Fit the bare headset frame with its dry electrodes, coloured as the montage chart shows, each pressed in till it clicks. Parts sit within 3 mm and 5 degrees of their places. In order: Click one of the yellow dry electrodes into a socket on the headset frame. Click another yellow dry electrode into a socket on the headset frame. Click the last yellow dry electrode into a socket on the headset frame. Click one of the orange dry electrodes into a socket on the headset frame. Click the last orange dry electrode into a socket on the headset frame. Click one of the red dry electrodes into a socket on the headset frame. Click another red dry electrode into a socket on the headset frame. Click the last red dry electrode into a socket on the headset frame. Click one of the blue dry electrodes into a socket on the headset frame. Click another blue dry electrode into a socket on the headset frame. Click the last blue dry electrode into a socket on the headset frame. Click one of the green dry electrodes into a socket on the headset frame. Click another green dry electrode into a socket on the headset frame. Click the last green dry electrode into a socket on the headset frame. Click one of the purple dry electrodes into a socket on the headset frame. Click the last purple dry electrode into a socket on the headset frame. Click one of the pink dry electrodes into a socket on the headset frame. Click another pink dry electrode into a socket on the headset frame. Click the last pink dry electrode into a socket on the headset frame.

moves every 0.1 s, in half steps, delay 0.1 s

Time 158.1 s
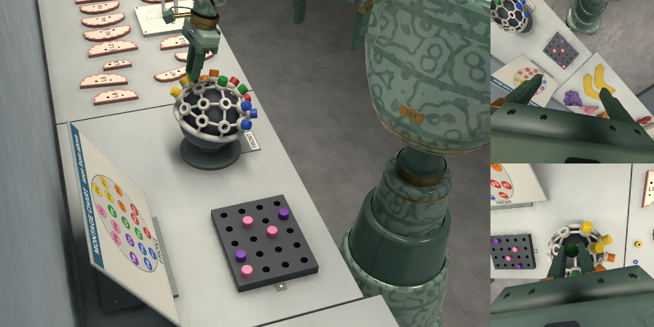C543 R470721568478596485455504589023e514635633 L536636479501600500574499433110e605592461

hold
hold
hold
R502506501
R506514502
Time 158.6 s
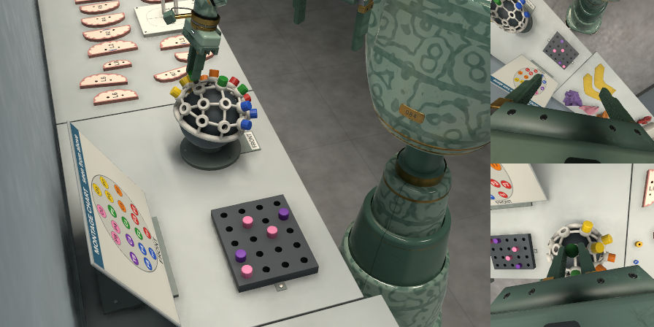C543 R470722568478596485455504589023e514635633 L536636480501600500574499433110e605592461

R508522503
R509526501
R510530503
R508530503
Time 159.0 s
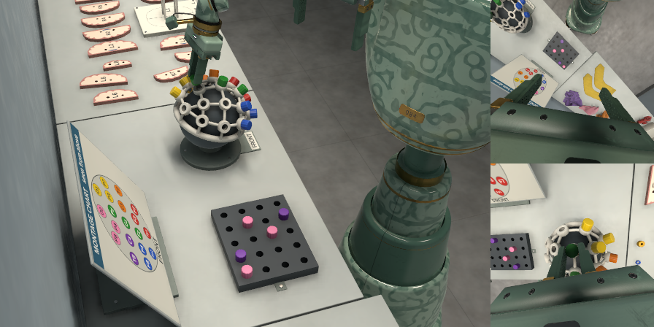C543 R471726569478596485455504589023e513636632 L536636480501600500574499433110e605592461

R508528503
R509526504
R509526504
R508524503
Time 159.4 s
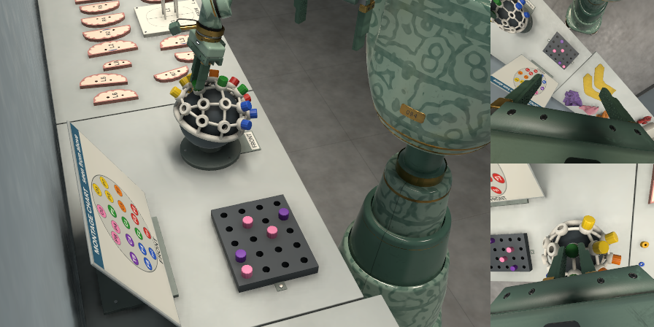C543 R472730569476596484455504589023e512637632 L537636480501600500574499433110e605592461

R506514502
R502504501
R502502501
hold
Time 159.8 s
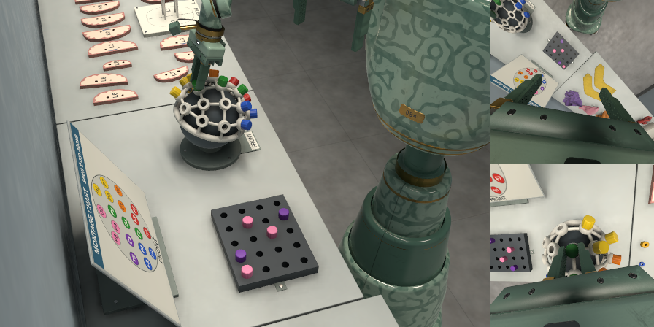C543 R472730569477596484455504589023e512637632 L536636479501600500574499433110e605592461

hold
hold
R502500501501500498510
R502498501501500498514
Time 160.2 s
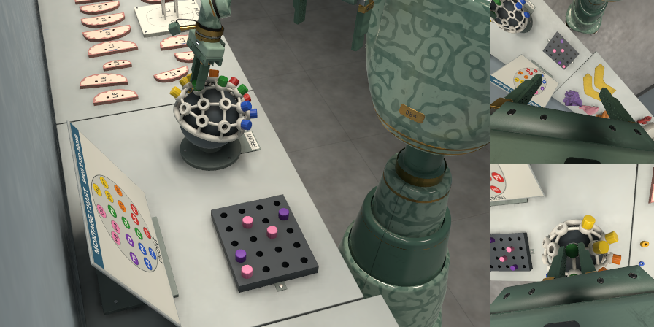C543 R472730569477596484455504589023e512637631 L537636480501600500574499433110e605592461

hold
R500494500
R495476497
R493456493
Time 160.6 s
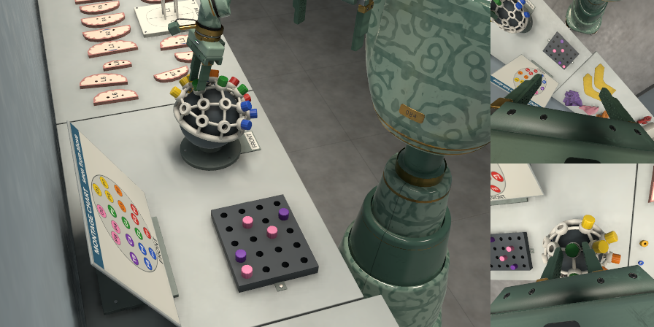C543 R472729569478596485455504589037e512637632 L536636480501600500574499433110e605592461

R501442474501498498500
R517442453501494498500
R539468432501492496500
R559500421503490492500
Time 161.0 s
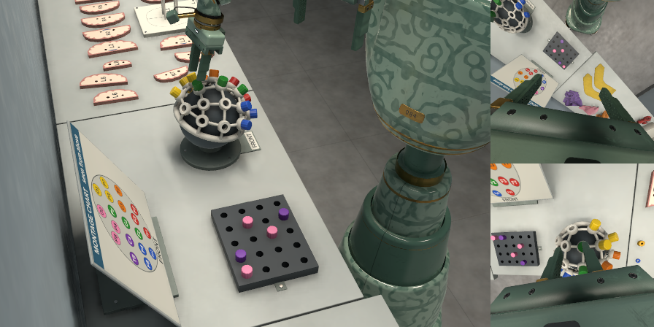C543 R473717562479596484453504588037e513635632 L537636480501600500574499433110e605592461

R567524420506488492500
R567538423506488492500
R566548429503488492500
R565554433505486493500e464550430
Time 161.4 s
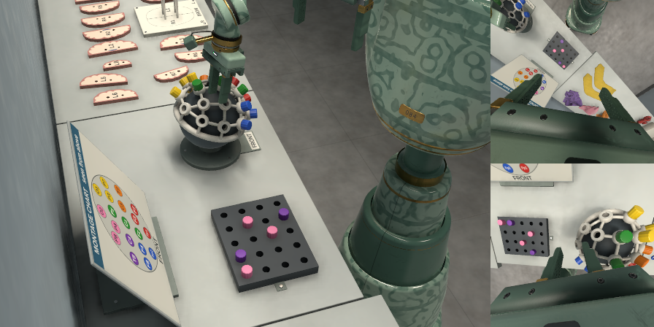C543 R487724545486598486445504584037e504644622 L536636480501600500574499433110e605592461

R565558436505486493500e467548425
R564558435505488493500
R564560438507488493500
R561560438507488493500
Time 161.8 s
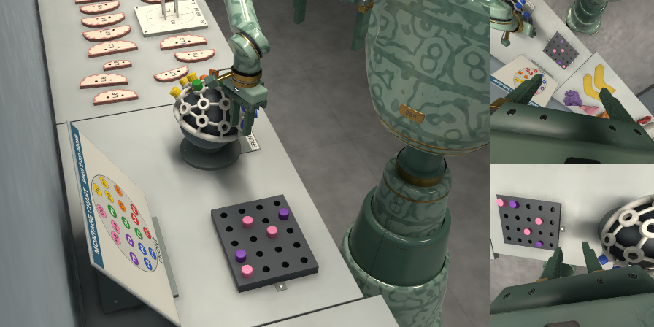C543 R501737530492599489438504578037e497655606 L536636480501600500574499433110e605592461

R561560438506488495500
R563562439508488496500
R560562440508488496500
R560564440508488496500
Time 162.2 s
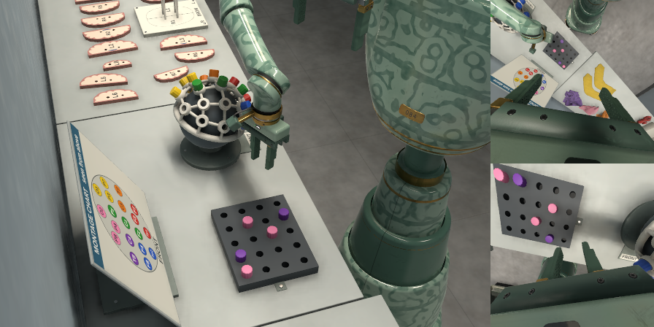C543 R515750517497600495431502572037e496668587 L536636480501600500574499433110e605592461

R557566445507490497500
R550564450504494498500
R533560467
R515550486500498500500
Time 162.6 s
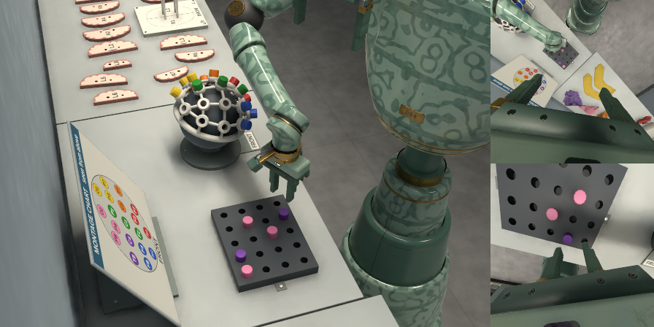C543 R526765505500600500427500568037e502680569 L536636479501600500574499433110e605592461

R504534498
R500518500
hold
hold
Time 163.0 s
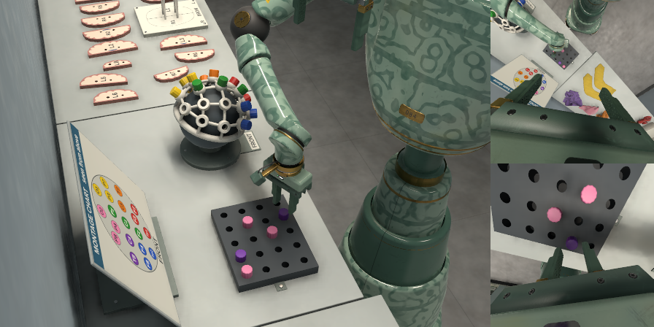C543 R527772504500600500426500568037e505685565 L536636480501600500574499433110e605592461

hold
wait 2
R500518500
R501536498
R501536498
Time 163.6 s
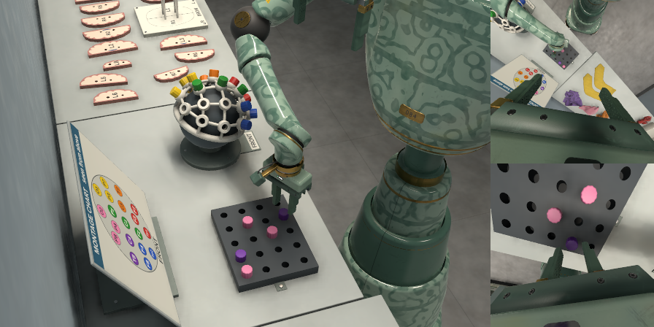C543 R527773504500600500426500568037e506685565 L536636480501600500574499433110e605592461

R502524501
R499512502
hold
hold
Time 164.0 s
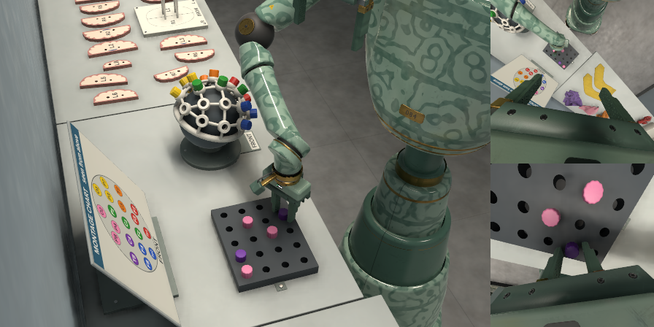C543 R527779504500600500426500568037e508688564 L536636480501600500574499433110e605592461

R503498500500500500475
hold
hold
hold
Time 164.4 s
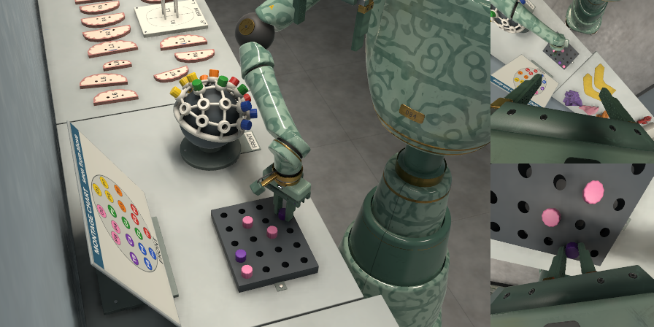C543 R527779504500600500426500568023e508688564 L536636480501600500574499433110e605592461

R500500500
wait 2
R500478500
R500454500
R497426505502498501500
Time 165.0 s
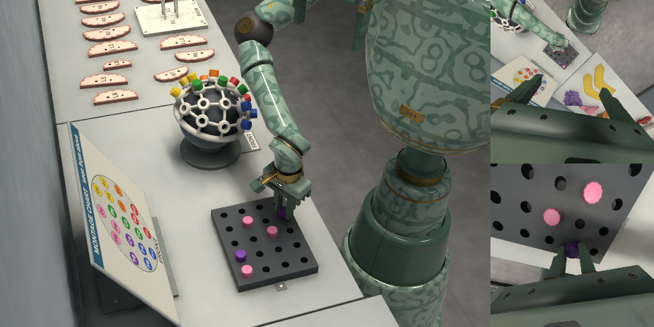C543 R527776504500600500426500568023e507687564 L536636479501600500574499433110e605592461

R495410514507496505500
R481408533513492512500
R468416556520488517500
R460424570524484517500
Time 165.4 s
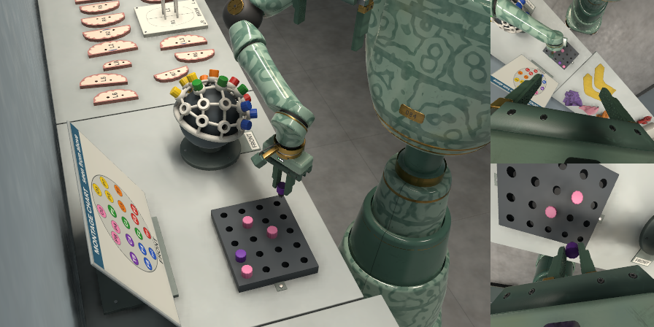C543 R524757509493600505424492564023e501679567 L537636479501600500574499433110e605592461

R455428576526484519500
R454430578528484520500
R453430580529484518500
R452434581529484518500
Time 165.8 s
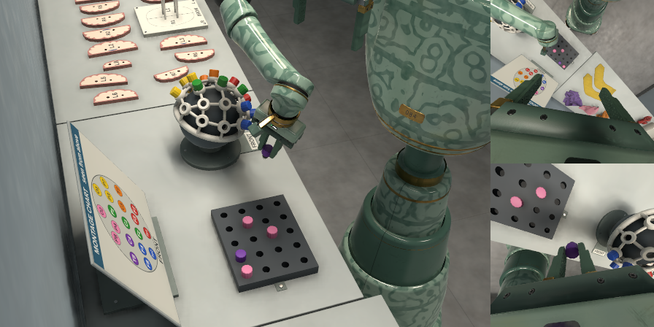C543 R515742525479595521419470551023e495667573 L536636480501600500574499433110e605592461

R451436583530486517500
R451438583530486517500
R451444583530486517500
R451468578525490513500
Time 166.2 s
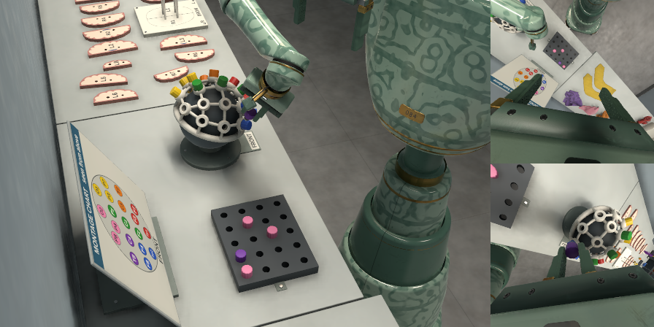C543 R504728542464586536419452534023e492657580 L536636480501600500574499433110e605592461

R454492568519494508500
R465510549
R479520527503498502500
R489518512
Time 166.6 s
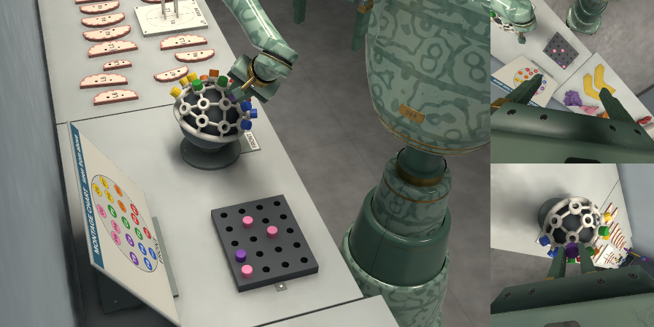C543 R496727555458580544421445525023e492653590 L536636480501600500574499433110e605592461

R497508505
hold
R502500501
hold
hold
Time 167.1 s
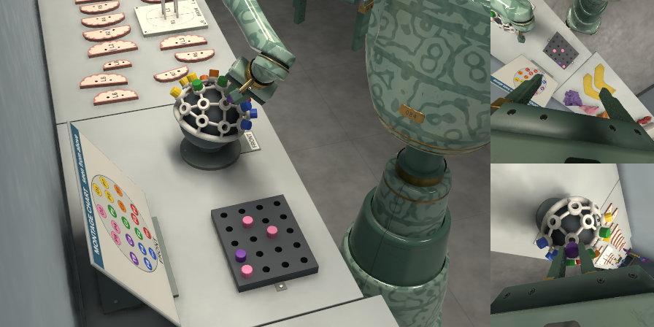C543 R495729556458579544421444525023e493655592 L536636480501600500574499433110e605592461

hold
R498506503
R494512505
R490518510
R489522512
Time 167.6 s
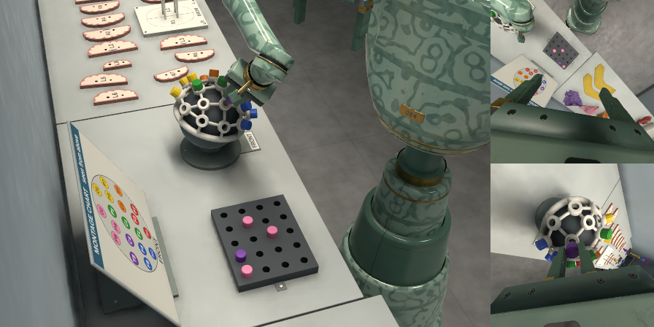C543 R494731557458579544421444525023e493655592 L536636480501600500574499433110e605592461

R488524513
R488524513
R490524515
R490524515
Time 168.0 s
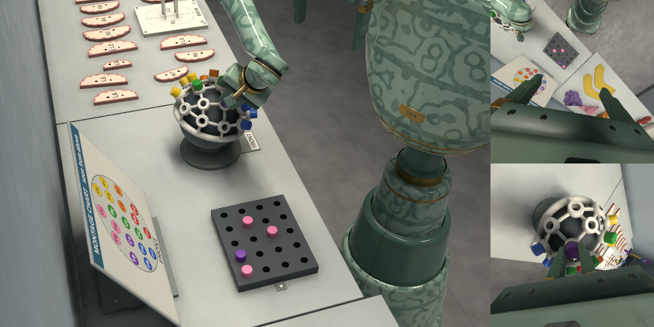C543 R491735559458579544421444525023e494657594 L537636479501600500574499433110e605592461

R488526516
R490524515
R494514508
R499504504
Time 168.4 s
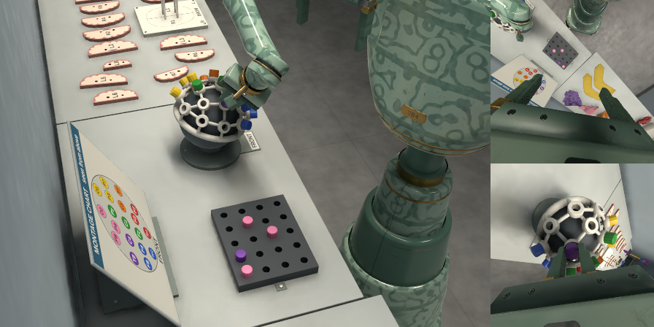C543 R491736559457579544421444524023e494657595 L537636479500600500574500433110e605592461

R500502503
hold
hold
hold
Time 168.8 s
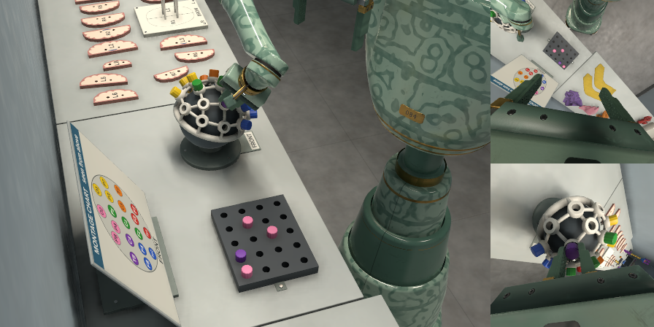C543 R491736559457579544421444524023e494657595 L537636480501600500574499433110e605592461

R502502504500502500510
R502500504500502500514
hold
R504496498
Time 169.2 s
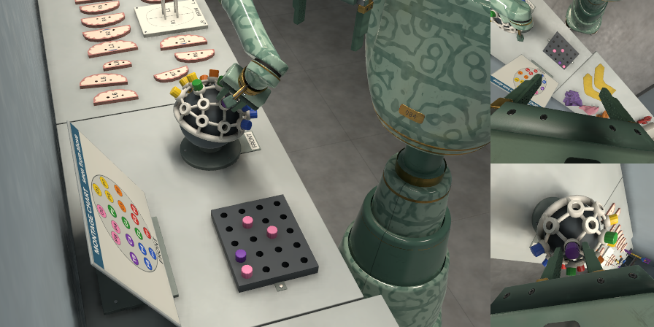C543 R491736559458579544421444525037e494657595 L536636480501600500574499433110e605592461

R510482490
R516468477498498499500
R525462451495498497500
R530468428492498494500
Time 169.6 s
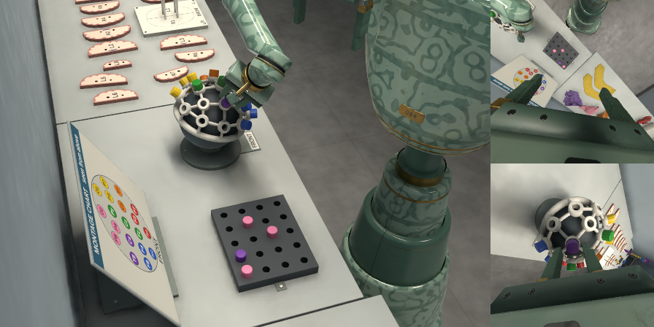C543 R494731556458580543420445525037e493656593 L536636480501600500574499433110e605592461

R522494407484498491500
R511524395477496488500
R506540391473496486500e503526451
R506544391472496485500
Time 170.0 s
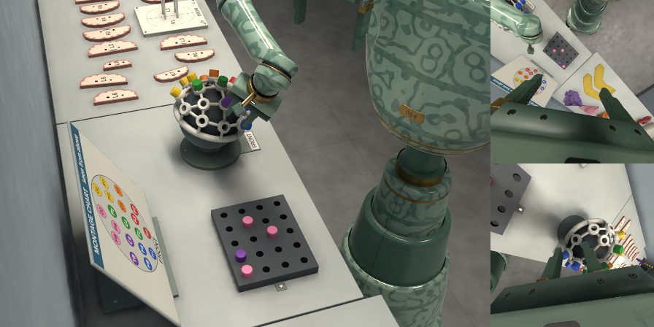C543 R498732535464588531416454530037e492658582 L537636479501600500574499433110e605592461

R506544391470494483500
R506546391469494485500
R506548391469496485500
R505550393469498485500
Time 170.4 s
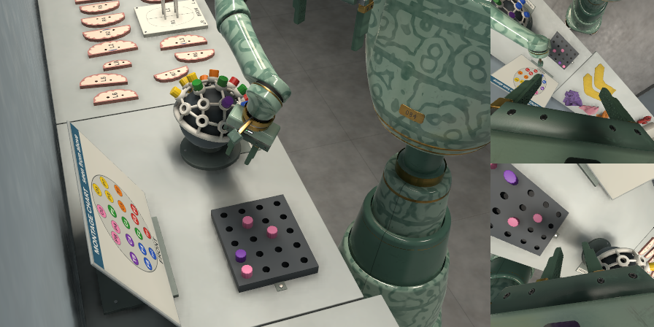C543 R499742512473596511411471535037e494664572 L536636480501600500574499433110e605592461

R504552395468498487500
R506554396469498488500
R506554399470498486500
R505554403472498487500
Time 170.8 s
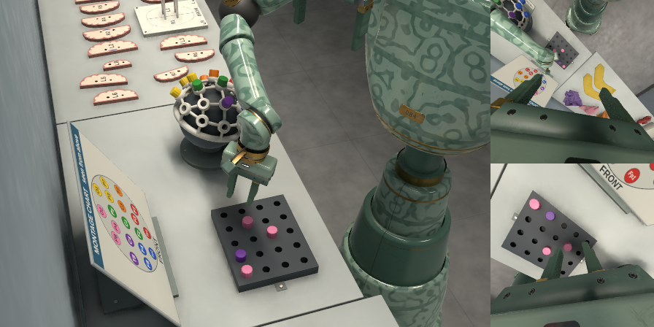C543 R500753489484598491408489538037e499673563 L536636480501600500574499433110e605592461

R503556416479498492500
R502554435483500496500
R501550461
R499544484
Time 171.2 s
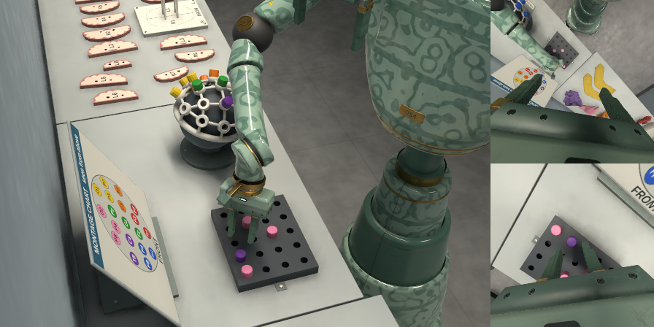C543 R501765472490597477408500539037e507681552 L536636479501600500574499433110e605592461

R498530496
R499516502
hold
hold
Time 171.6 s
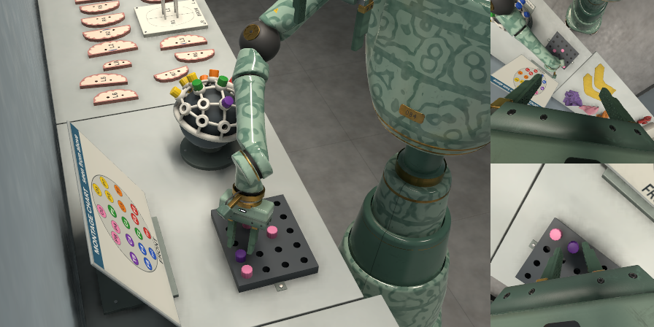C543 R501771471490597477408500539037e511684548 L536636480501600500574499433110e605592461

R500500500
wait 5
R500498503
hold
hold
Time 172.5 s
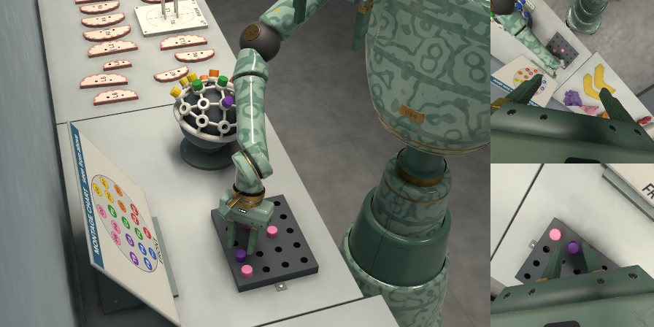C543 R501771471490597477408500539037e511685549 L536636479501600500574499433110e605592461

hold
R502518501498500499500
R500536503
R500536503
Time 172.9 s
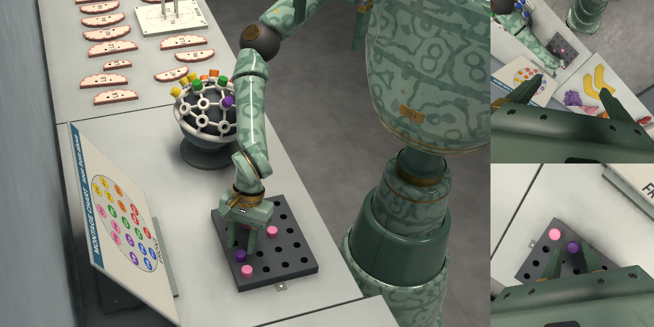C543 R501772472490597476408500539037e511685548 L536636480501600500574499433110e605592461

R502524501
R502512501
R500504500
R500500500
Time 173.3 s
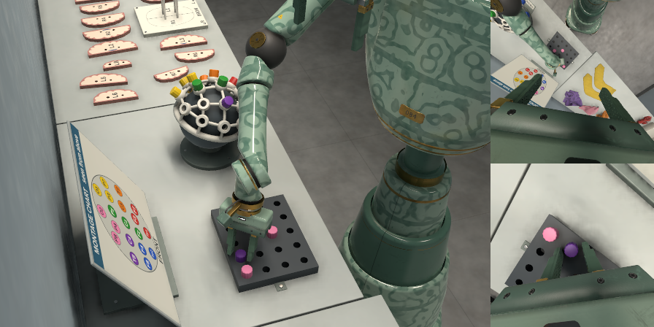C543 R501778472490597476408500539037e514688547 L536636479501600500574499433110e605592461

R502498501500500500475
hold
hold
R500500500
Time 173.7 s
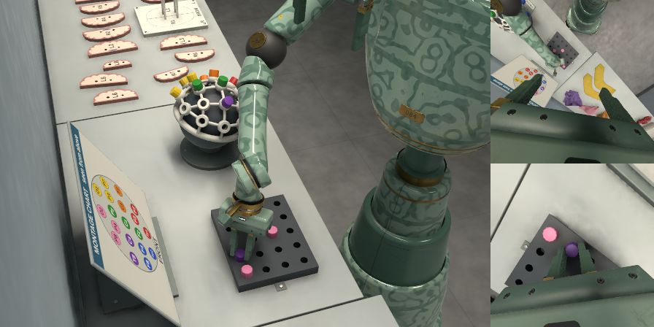C543 R501778472490597476408500539023e514688547 L536636480501600500574499433110e605592461

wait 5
R501500498
hold
hold
hold
R500484500
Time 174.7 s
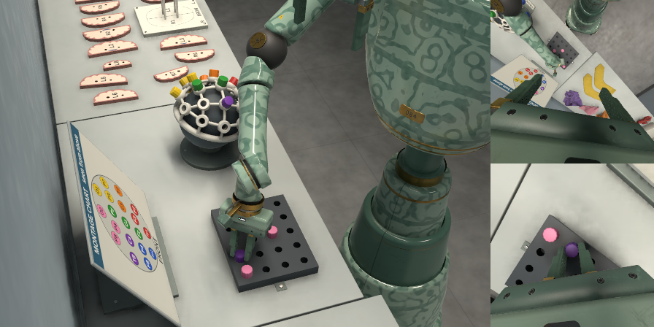C543 R501778472490597476408500539023e514688546 L537636480501600500574499433110e605592461

R502464501
R500434503503500502500
R500416510509500504500
R499424529519500508500e465456512
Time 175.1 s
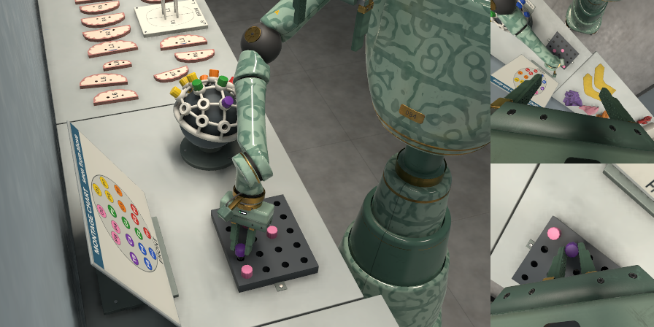C543 R501771472489597477408499539023e510685549 L536636479501600500574499433110e605592461

R497444549526500511500
R496458561531500515500
R495466565536500516500
R494470570537500517500
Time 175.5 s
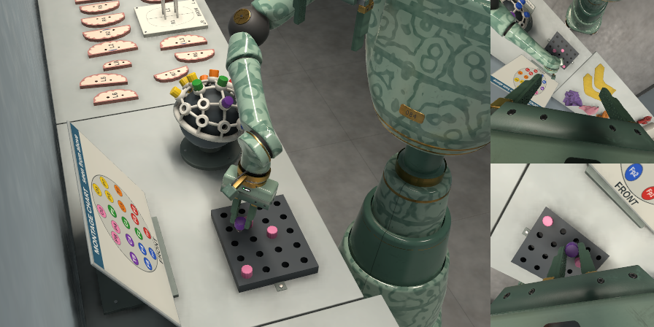C543 R500757481481598493408485538023e504677552 L536636479501600500574499433110e605592461

R496472571537500517500
R498472572537500517500
R498472572537500517500
R495474573537500517500
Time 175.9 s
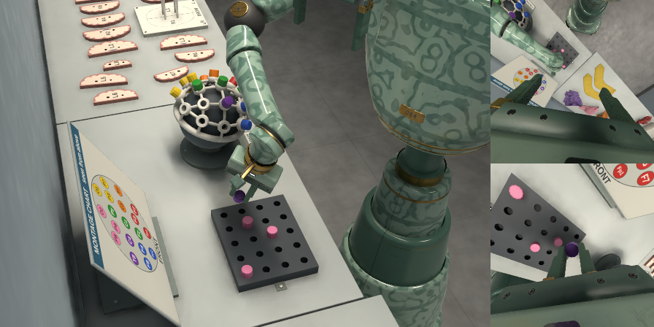C543 R500751496470594518411465531023e502672551 L536636479501600500574499433110e605592461

R495476573537500517500
R495478573537500517500
R497478574537500517500
R497480574536500518500
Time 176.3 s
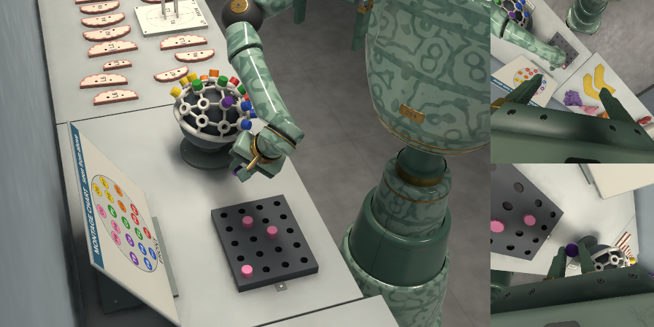C543 R499746511459582541417448519023e501669550 L536636480501600500574499433110e605592461

R498482575536502518500
R495486580537502517500
R490492583534500514500
R484502574522500511500
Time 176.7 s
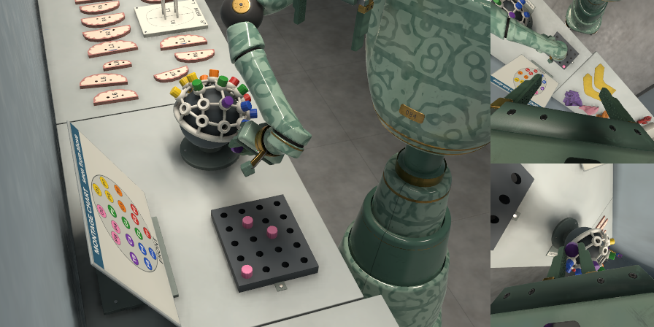C543 R498742527450563560424435504023e500666548 L537636480501600500574499433110e605592461

R481512558511502505500
R486512537
R493506520502500501500
hold
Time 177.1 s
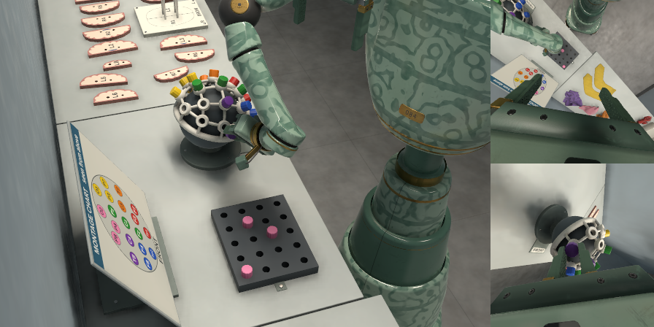C543 R494744540447553566427431498023e499667552 L536636480501600500574499433110e605592461

hold
R500500500
hold
hold
hold
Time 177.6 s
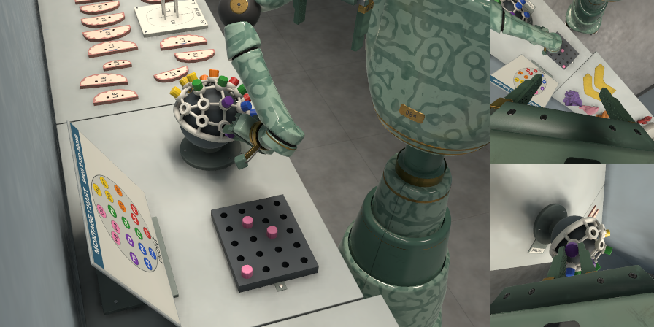C543 R494745541447553566428431497023e499667552 L536636480501600500574499433110e605592461

R501500506
R501502513
R495506521
R490510525
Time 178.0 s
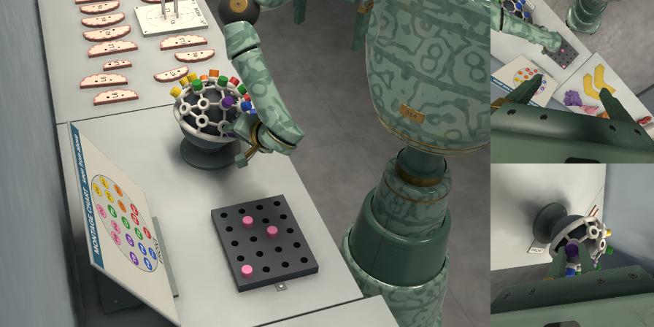C543 R494745542447553566428431497023e499667553 L537636479501600500574499433110e605592461

R489512526
R489512526
R486514534
R486512530
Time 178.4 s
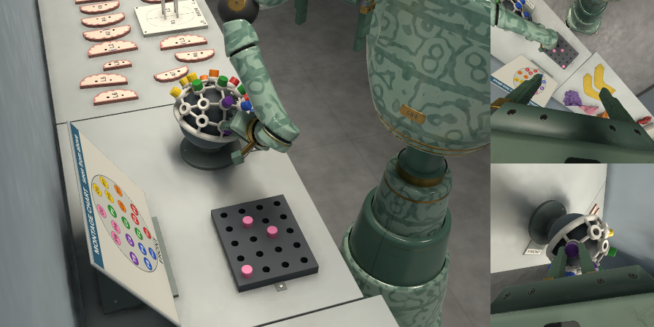C543 R491747547447552566428431497023e498668558 L537636479501600500574499433110e605592461

R491512523
R490510520
R496506509
R499502502
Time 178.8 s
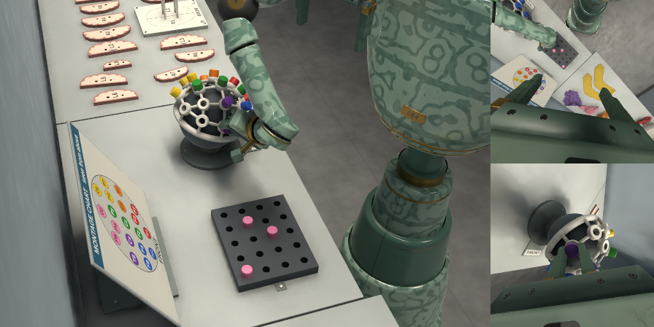C543 R491747548446553565428431497023e497668560 L537636479500600500574500433110e605592460

R500502500
hold
R500502503
hold
